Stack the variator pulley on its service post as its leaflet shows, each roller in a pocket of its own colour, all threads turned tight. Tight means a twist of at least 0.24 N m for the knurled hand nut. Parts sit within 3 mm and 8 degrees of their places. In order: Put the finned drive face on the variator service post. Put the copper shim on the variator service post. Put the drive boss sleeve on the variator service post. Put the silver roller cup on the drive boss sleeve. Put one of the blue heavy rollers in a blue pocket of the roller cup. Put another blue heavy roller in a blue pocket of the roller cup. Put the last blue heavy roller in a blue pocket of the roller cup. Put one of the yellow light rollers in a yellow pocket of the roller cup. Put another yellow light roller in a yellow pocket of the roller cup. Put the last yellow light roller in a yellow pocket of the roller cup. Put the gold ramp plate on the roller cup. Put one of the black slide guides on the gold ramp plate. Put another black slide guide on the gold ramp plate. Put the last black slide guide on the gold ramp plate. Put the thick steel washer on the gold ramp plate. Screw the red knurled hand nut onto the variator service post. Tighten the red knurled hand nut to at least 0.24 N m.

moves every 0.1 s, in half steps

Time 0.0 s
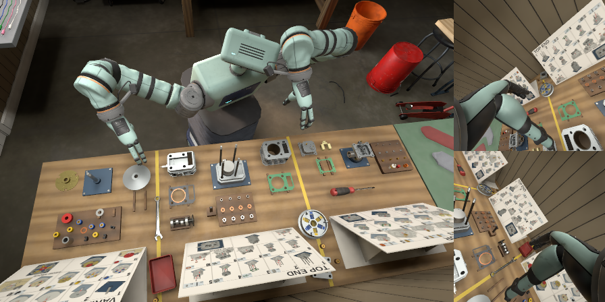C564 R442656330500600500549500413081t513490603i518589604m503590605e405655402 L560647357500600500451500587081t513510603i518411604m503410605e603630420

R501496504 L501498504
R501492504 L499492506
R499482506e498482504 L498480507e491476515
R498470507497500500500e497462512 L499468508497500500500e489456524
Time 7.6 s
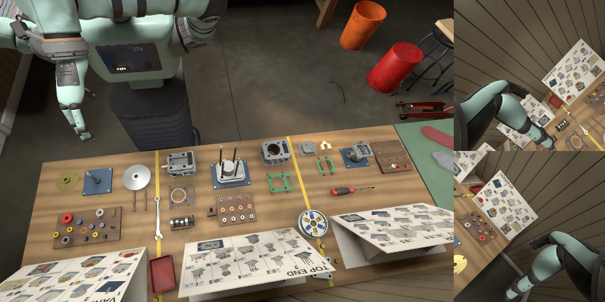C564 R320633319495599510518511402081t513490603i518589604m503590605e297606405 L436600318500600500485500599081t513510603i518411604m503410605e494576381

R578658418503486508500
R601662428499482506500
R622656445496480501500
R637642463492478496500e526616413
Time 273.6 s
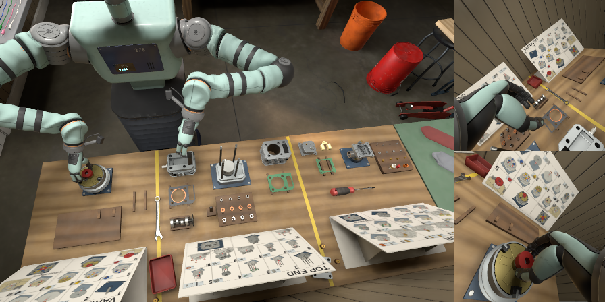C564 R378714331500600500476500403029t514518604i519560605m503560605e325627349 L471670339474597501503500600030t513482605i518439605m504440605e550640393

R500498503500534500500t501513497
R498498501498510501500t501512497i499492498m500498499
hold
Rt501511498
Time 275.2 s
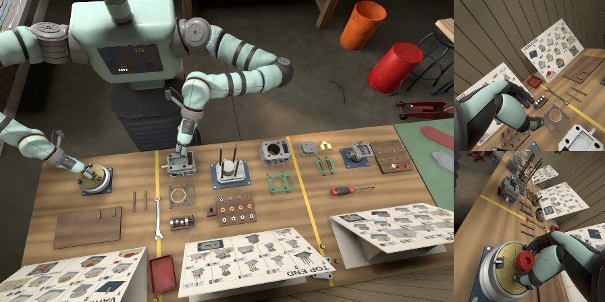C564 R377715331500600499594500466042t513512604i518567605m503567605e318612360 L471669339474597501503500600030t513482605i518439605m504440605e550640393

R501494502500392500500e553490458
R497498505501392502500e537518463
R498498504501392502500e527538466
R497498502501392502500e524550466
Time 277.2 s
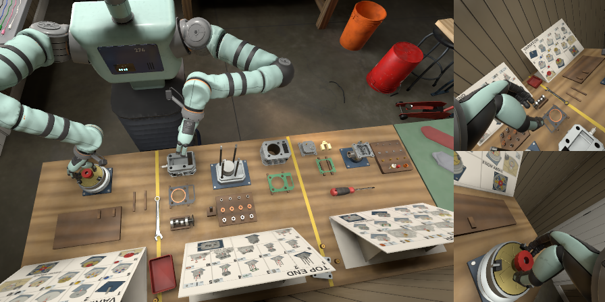C564 R377714331500600501412500453042t513512604i518567605m503567605e358609341 L471669339474597501503500600030t513482605i518439605m504440605e550640393

hold
R500498500
hold
R498498501497502500500t500507500i499494500m500495500
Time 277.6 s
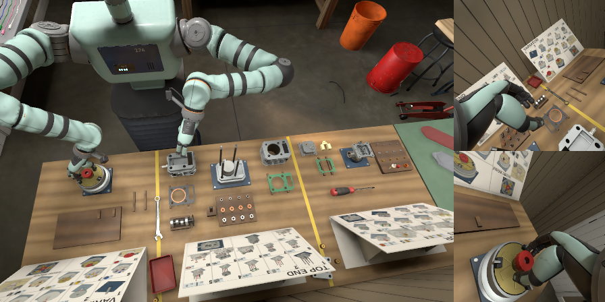C564 R377714331500600501417500444042t513512604i518567605m503567605e358609341 L471670339474597501503500600030t513482605i518439605m504440605e550640393

R498496501t500512500i499489500m500489500
R501496502499502498500t500512500i500488500m500488500
R501498502499506498500t500503500i500499500m500501500
R498498501500512500500t501514496i500492497m501500498
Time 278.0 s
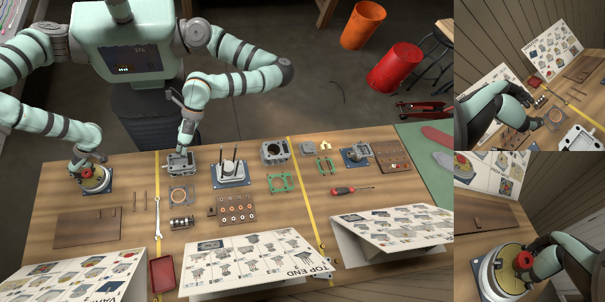C564 R377714331500600499416500446030t512518605i518561606m503559606e358609341 L471669339474597501503500600030t513482605i518439605m504440605e550640393

R498498501500520500500t503525491i499485495m501496497
R500498500500542500500t504529489i499482494m500493497
R500498500500574500500t504531489i499479494m500491498
R498498501500594500500
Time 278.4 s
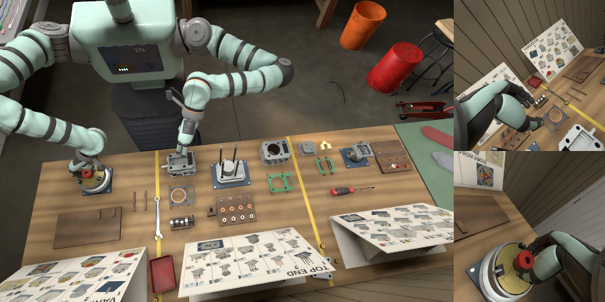C564 R378714331500600499402500478028t511520604i518561605m503560604e357613340 L471670339474597501503500600030t513482605i518439605m504440605e550640393

R498496501500598500500t506529489
R498498501500600500500
R498498501499600498500
R498498501499600498500
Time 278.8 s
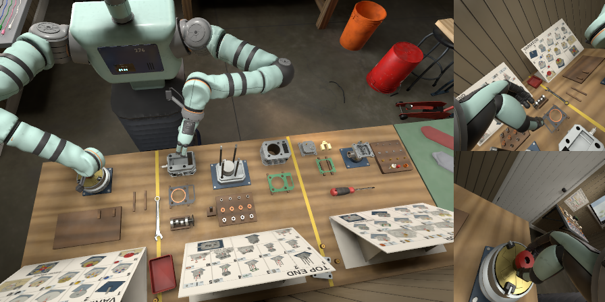C564 R378714331499600499414500552027t511520604i518561605m503559605e352620339 L471670339474597501503500600030t513482605i518439605m504440605e550640393

R498498501500600500500
R498498501500598500500
R498498501499600498500
R497498502499600498500
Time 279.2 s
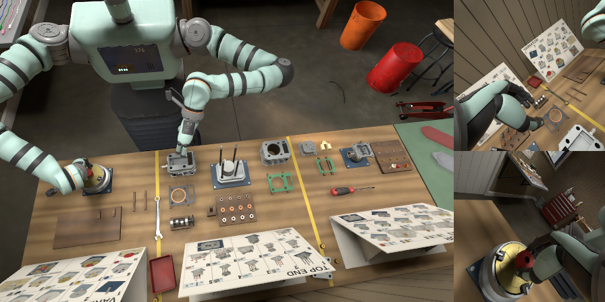C564 R378714331499600500474500597027t512520604i518561605m503559605e340627342 L471670339474597501503500600030t513482605i518439605m504440605e550640393

R497498502500598497500
R498498501500598497500t506530488i499479493
R498498501500600500500
R497498502500600500500
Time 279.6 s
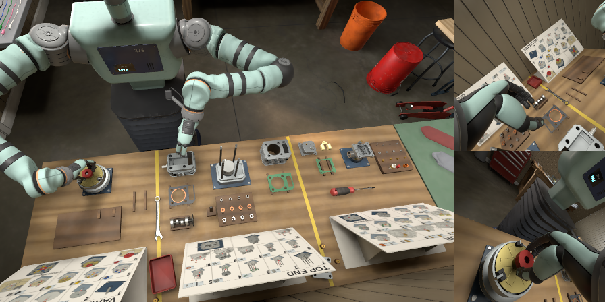C564 R378714330499600501548500588027t513520604i519561605m503559605e324632349 L471669339474597501503500600030t513482605i518439605m504440605e550640393

R497498502499600498500
R497498502499600498500
R498498504499600498500
R500498503499598498500
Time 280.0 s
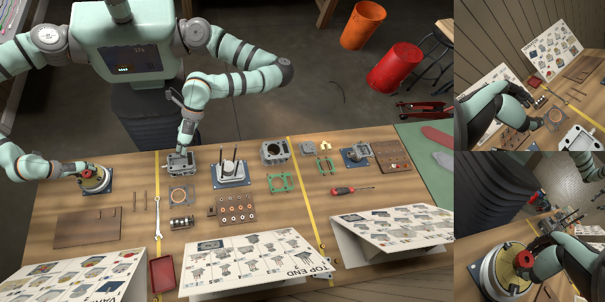C564 R377715330499600501596500529027t512520604i519561605m503559605e311631361 L471669339474597501503500600030t513482605i518439605m504440605e550640393

R498498501498596501500e476462531
R500498503497582500500
R502498503498552497500e509458498 Le498502497
R501498502499530498500t507527490
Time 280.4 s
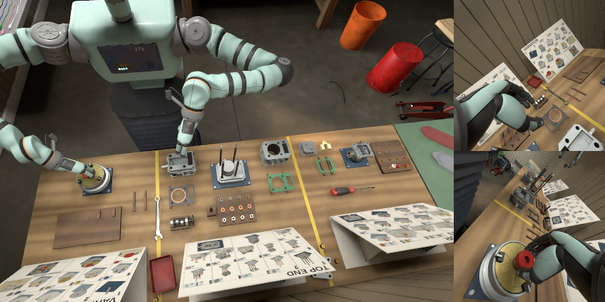C564 R377715331500600501596500471027t511520604i520560605m503559605e309623365 L471669339474597501503500600030t513482605i518439605m504440605e550640393

R509496505502520496500t509528489e537450473
R511496507502518496500t509529489i497478493m500491497e561436457
R503494500498522501500t510532488i497481494e555444467
R497494500497524505500t512532488i498483494m500493497e526476487
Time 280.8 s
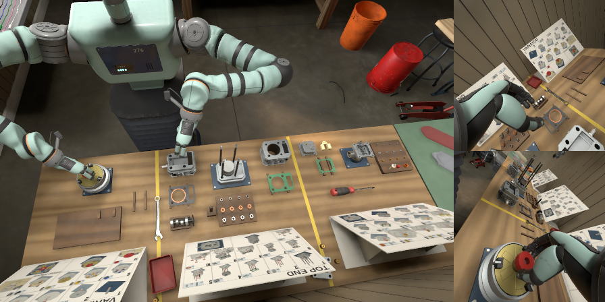C564 R378715331503600501590498456027t510518604i519559605m503558604e318612359 L470670338474597501503500600030t513482605i518439605m504440605e550640393

R498496501498524504500e508496497
R500496503500522503500
R500496500500522500500e505500496
R501496502500534500500e497506500
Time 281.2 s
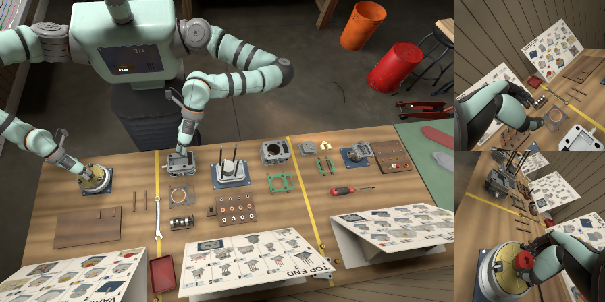C564 R377715331501600501582500443027t512519604i519559605m503558604e319611359 L471669339474597501503500600030t513482605i518439605m504440605e550640393

R501496502500546500500
R501496502500552500500i498480493m501493498e492518499
R501496502498554501500e487532500
R501496502498554501500t512532488e488534497
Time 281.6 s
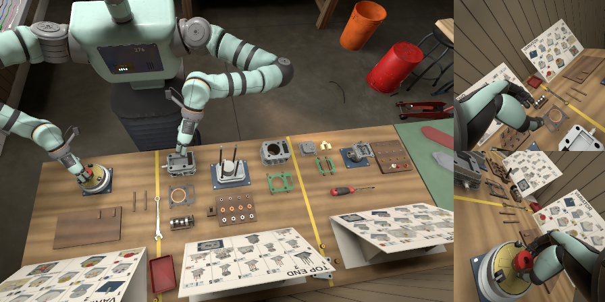C564 R377715331501600500553500415026t509519604i519559605m503558604e317614359 L471669339474597501503500600030t513482605i518439605m504440605e550640393

R501496502500550500500e493538495
R501496502499532498500
R502496503499514498500t515531488m500494498
hold
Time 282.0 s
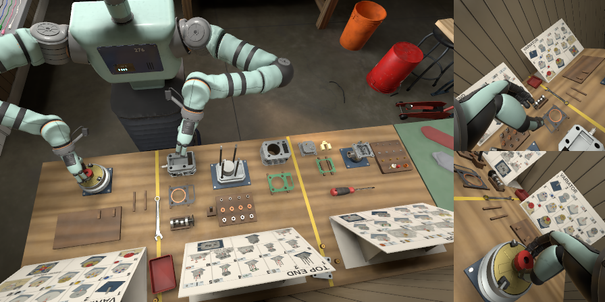C564 R377715331501600500531500405026t508520604i520559605m504557604e316619359 L471670339474597501503500600030t513482605i518439605m504440605e550640393

hold
Rt517531488
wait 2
Rt511518495i498489497m500497499
Rt501502500i500499500m500499500
Rt500499500i500501500m500501500
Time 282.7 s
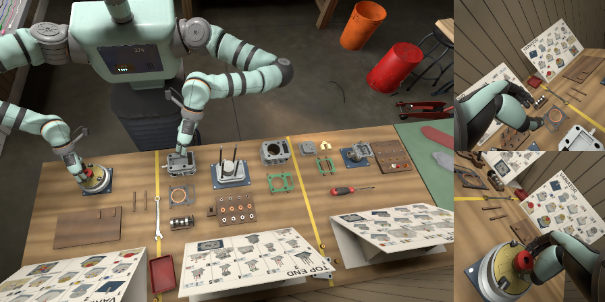C564 R377715331501600500531500405027t508519604i520560605m503558604e316619359 L471669339474597501503500600030t513482605i518439605m504440605e550640393

Rt501498500i500501500m500501500
Rt502498500i500502500m500502500
Rt502498500i500502500m500503500
Rt503492500i499508500m500508500
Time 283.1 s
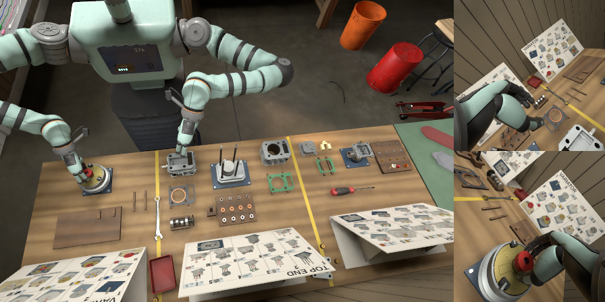C564 R377714331501600500531500405033t508516604i520563605m503561605e316619359 L471669339474597501503500600030t513482605i518439605m504440605e550640393

Rt505492500i499506500
Rt504496500i498503500m500504500
Rt502500500
hold
hold
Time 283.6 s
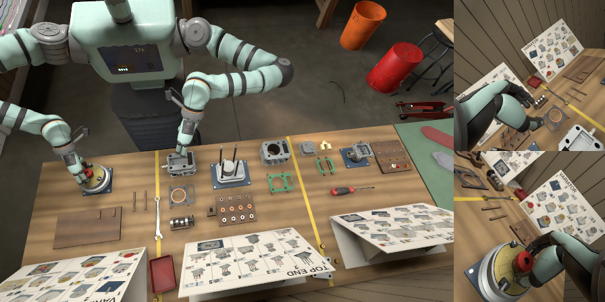C564 R377714331501600500531500405043t512511604i518567605m503566605e316619359 L471670339474597501503500600030t513482605i518439605m504440605e550640393

R500490503t501499500i500502500m500502500
R500482503e490496510
R500472503m500502501e490496516
R501462502e485484520
